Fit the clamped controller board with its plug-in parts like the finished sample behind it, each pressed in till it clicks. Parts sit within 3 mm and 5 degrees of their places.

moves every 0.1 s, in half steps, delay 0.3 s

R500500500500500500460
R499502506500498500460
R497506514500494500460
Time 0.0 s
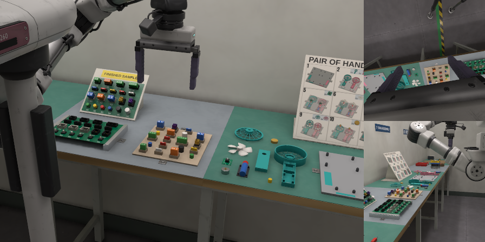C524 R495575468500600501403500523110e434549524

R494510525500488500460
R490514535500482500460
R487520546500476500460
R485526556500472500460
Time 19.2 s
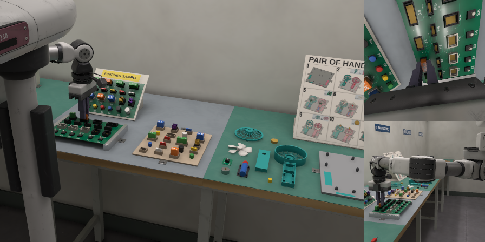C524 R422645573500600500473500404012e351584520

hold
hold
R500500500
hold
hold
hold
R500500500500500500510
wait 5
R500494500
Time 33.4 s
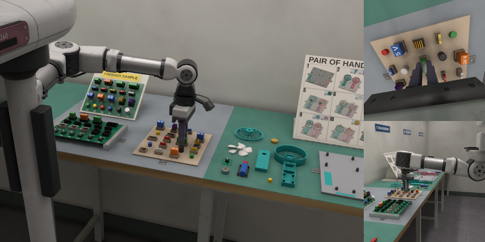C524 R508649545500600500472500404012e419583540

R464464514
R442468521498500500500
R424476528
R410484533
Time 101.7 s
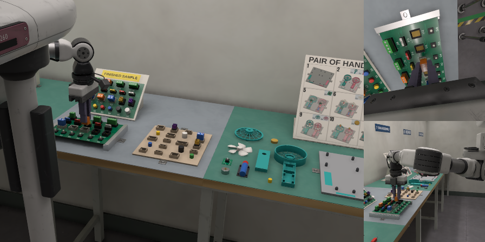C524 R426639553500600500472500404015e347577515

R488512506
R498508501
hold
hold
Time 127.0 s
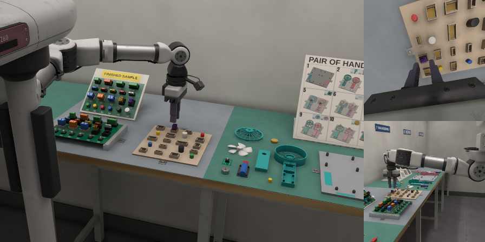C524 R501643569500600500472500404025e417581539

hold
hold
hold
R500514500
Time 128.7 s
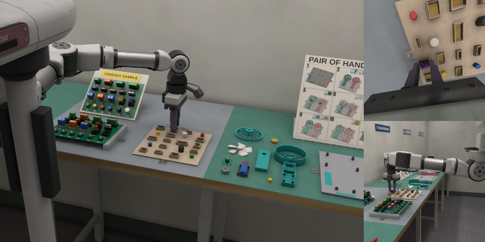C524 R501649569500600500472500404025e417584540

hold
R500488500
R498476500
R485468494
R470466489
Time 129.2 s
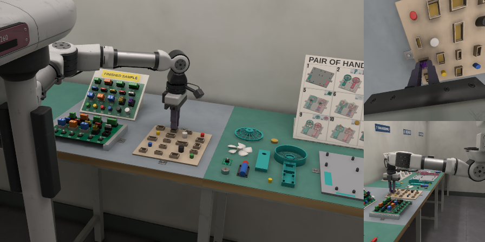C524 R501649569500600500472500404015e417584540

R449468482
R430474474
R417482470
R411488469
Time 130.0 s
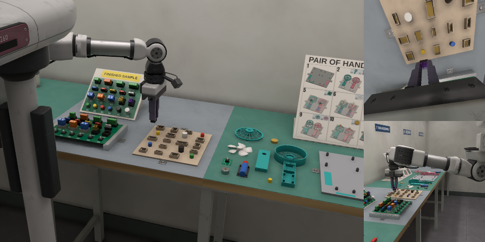C524 R480638562500600501472501404015e394576538

R415506470498498501500
R426508475
R441510478
R457510484
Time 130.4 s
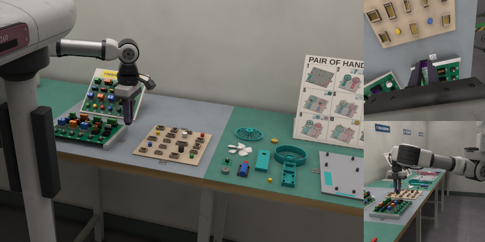C524 R460638554500600501472501404015e374575532

R473512492
R488514497
hold
R500502500
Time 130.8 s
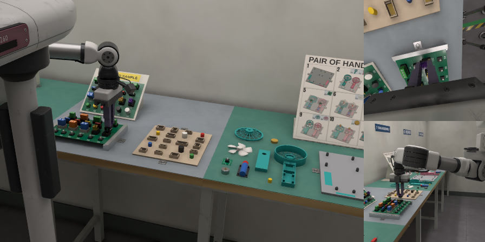C524 R447640549500600500473500404015e361576526

hold
hold
hold
R500504500
R500510500
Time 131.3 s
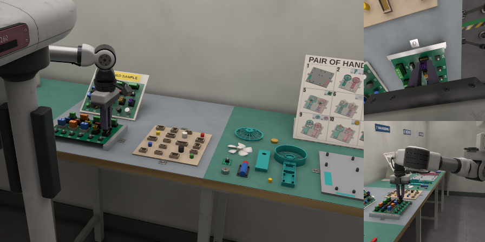C524 R446642548500600500473500404015e360577525

R500516500
R498520500
R499526498
R499530498
R499530498
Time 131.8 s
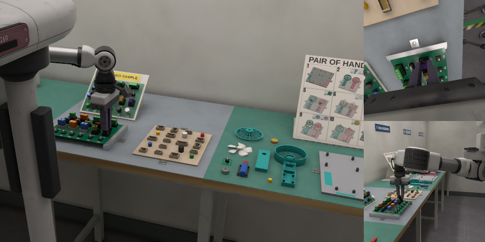C524 R445644548500600500473500404015e360577525

hold
R498518500
R499508498
R500502498
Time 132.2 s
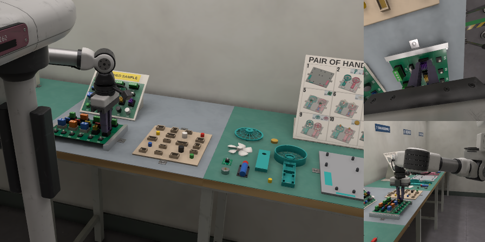C524 R445645548500600501472501404015e360578525

R500498500
R500496500
hold
hold
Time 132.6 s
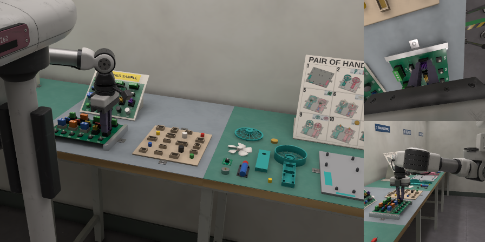C524 R445645548500600500472500404015e360578525

hold
hold
R500500500
hold
hold
hold
R500500500500500500510
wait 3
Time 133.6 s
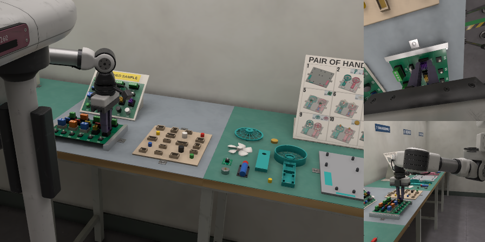C524 R445645548500600500473500404015e360578525

R500494500
R500482498
R507476496500502500500
R525478489500510500500
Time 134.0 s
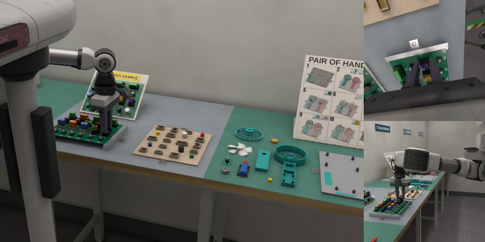C524 R446645548500600500473500404025e360578525

R546484486500518500497
R562490480500526500500
R572492474500530500500
R579494471500534500500
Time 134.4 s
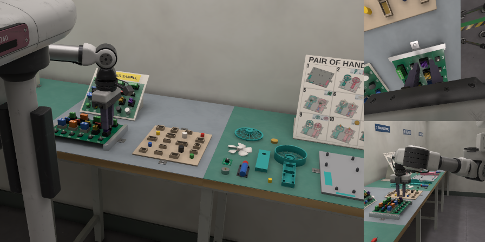C524 R448641547500600500470500405025e362576526

R583496470500536500500
R585500468500536498500
R585500468500536498500
R585500468498536500500
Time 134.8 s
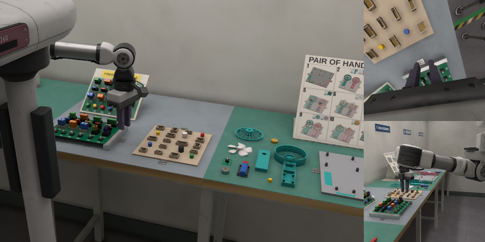C524 R463639542499600500449500414022e375575532

R585500470500536500500
R585502470500536500500
R585504470500536500500
R585510470500536498500
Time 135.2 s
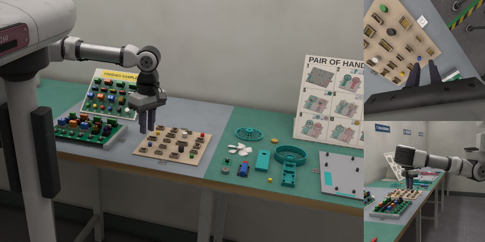C524 R482639536500600500428500431022e393576538

R581514471500534498500
R570518473500532500500
R558522479500526500500
R542524485500520498500
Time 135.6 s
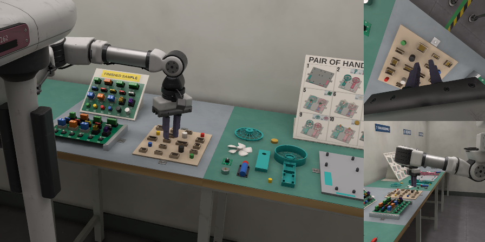C524 R500640530500600500411500453022e412578539

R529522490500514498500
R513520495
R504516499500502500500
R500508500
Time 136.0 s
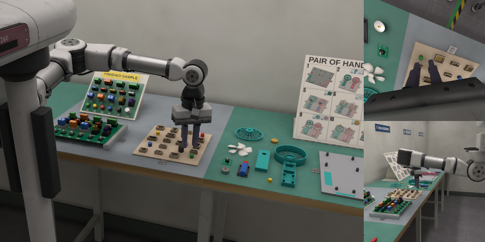C524 R513644525500600500404500472022e426581538

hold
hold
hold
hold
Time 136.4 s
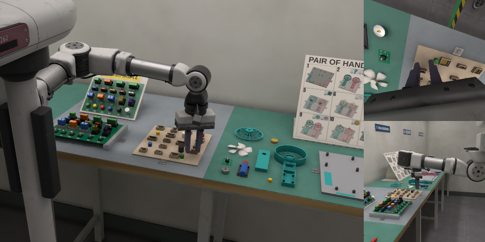C524 R515648524500600500403500476022e428583538

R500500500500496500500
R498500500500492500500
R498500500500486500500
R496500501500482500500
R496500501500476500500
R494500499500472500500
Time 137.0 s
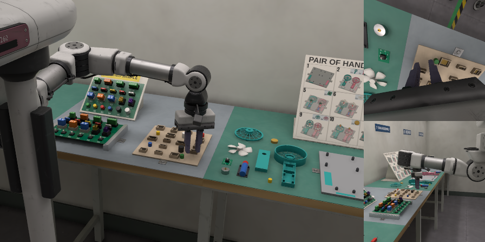C524 R515648524500600500404500473022e427583538

R494500499500468500500
R494500501500466500500
R494500501500466500500
R492500498500466500500
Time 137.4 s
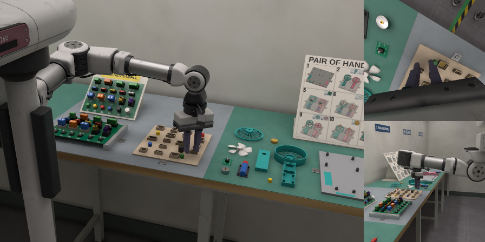C524 R514648524500600500410500456022e427582538

R492500498500466500500
R494500499500464500500
R494500499500464500500
R494500499500466500500
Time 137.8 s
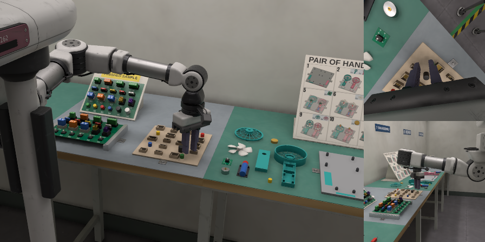C524 R513648524500600500424500435022e425581538

R494500501502466500500
R494500501502466500500
R494500499500470500500
R494498499500474500500
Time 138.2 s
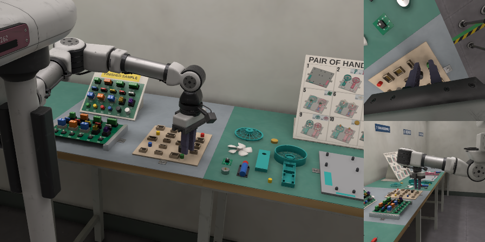C524 R511648524500600500444500417022e424580538

R496498501500478500500
R496500499500484500500
R490502498500492500500
R486500499
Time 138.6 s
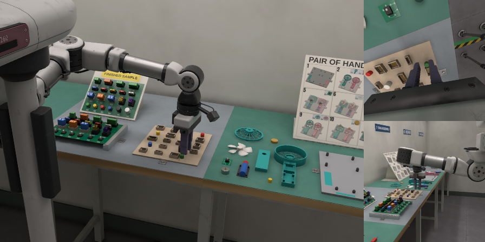C524 R510647524500600500465500406022e423579538

hold
R498500500
hold
hold
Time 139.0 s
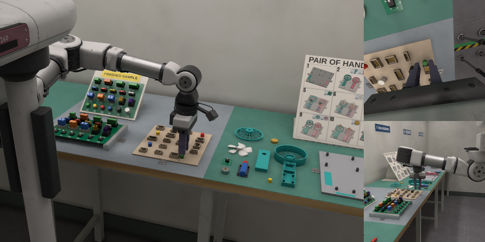C524 R508648523500600500473500404022e421578539

hold
R500512500
R500524500
R500524500
R500516500
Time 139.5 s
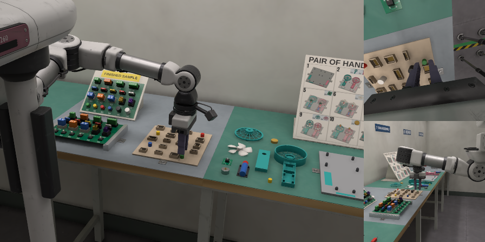C524 R508648523500600500472500404022e421578539

R500508500
hold
hold
R500500500500500500478
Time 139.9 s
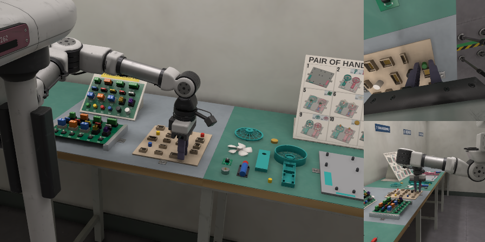C524 R508652523500600500472500404022e421581539

hold
hold
hold
hold
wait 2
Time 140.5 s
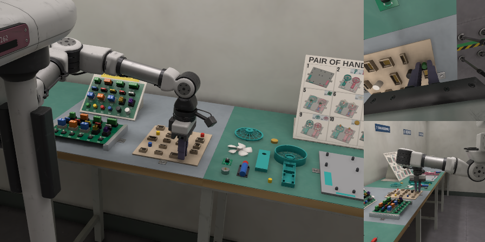C524 R508652523500600500472500404013e421581539

hold
R498488501
R493476503
R478468505e473490502
R461466509500500500500
R443466516
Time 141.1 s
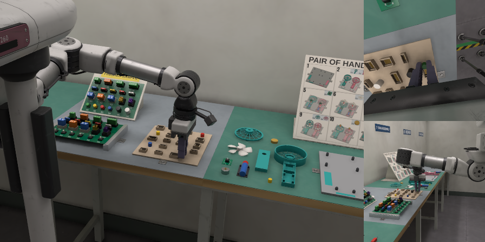C524 R507651523500600500472500404012e421580539

R426470520
R413478523
R405486527
R401492526
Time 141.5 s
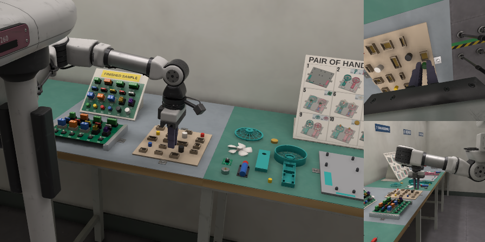C524 R497643526500600500472500404012e412577539

R401496526
R401500526
R401500528
R399500528
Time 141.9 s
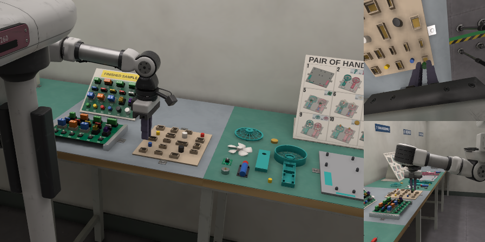C524 R476641531500600500472500404012e391575537

R400500526
R401500526
R401500526
R401502526498500500500
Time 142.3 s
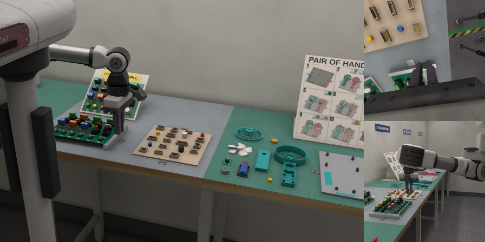C524 R455641537500600500472500404012e369575530

R401502526e424516439
R400502526e436516440
R401504526
R410506524
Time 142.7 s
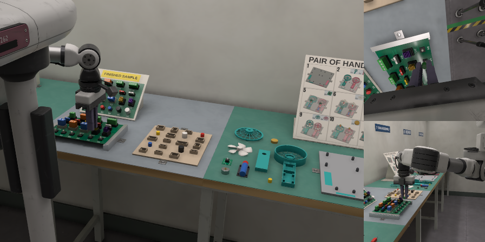C524 R433641542501600500472500404012e350576517

R421508521
R437508516
R454510512
R473512508
